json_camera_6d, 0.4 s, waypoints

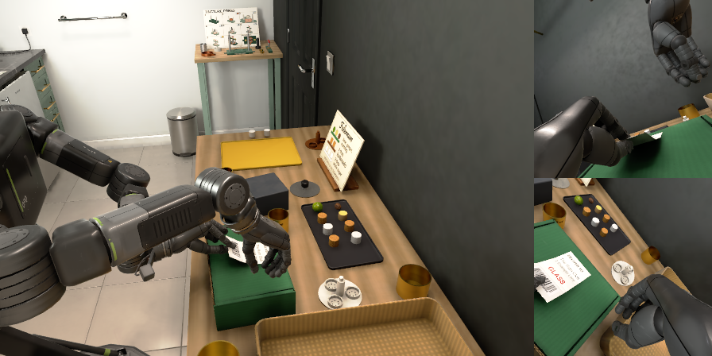R -12 176 804, -12 89 44, 89 -11 45, 10, tips 15 35 124, 21 59 125, 4 59 125, -13 60 122, -27 62 110. L -86 157 933, 82 40 41, -49 86 13, 0, tips 15 -39 124, 17 -49 125, 6 -45 63, -10 -43 56, -22 -42 51. Base. Camera 731, -3 -86 -51
{"right": {"position": [-0.012, 0.176, 0.804], "rotation": [-0.449, -0.447, 0.774, 0.885, -0.106, 0.453], "gripper": 0.010, "thumb": [0.015, 0.035, 0.124], "index": [0.021, 0.059, 0.125], "middle": [0.004, 0.059, 0.125], "ring": [-0.013, 0.060, 0.122], "little": [-0.027, 0.062, 0.110]}, "left": {"position": [-0.086, 0.157, 0.933], "rotation": [0.301, 0.314, -0.900, -0.495, 0.859, 0.134], "gripper": 0.000, "thumb": [0.015, -0.039, 0.124], "index": [0.017, -0.049, 0.125], "middle": [0.006, -0.045, 0.063], "ring": [-0.010, -0.043, 0.056], "little": [-0.022, -0.042, 0.051]}, "base": [0.000, 0.000, 0.000]}

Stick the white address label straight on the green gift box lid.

{"right": {"position": [-0.010, 0.145, 0.908], "rotation": [-0.570, -0.374, 0.731, 0.811, -0.116, 0.573], "gripper": 0.010, "thumb": [0.015, 0.034, 0.124], "index": [0.021, 0.059, 0.125], "middle": [0.004, 0.060, 0.125], "ring": [-0.013, 0.060, 0.122], "little": [-0.027, 0.062, 0.110]}, "left": {"position": [-0.086, 0.158, 0.934], "rotation": [0.302, 0.315, -0.900, -0.499, 0.856, 0.132], "gripper": 0.000, "thumb": [0.018, -0.051, 0.120], "index": [0.018, -0.042, 0.122], "middle": [0.006, -0.045, 0.063], "ring": [-0.010, -0.043, 0.056], "little": [-0.021, -0.041, 0.052]}, "base": [0.000, 0.000, 0.000]}
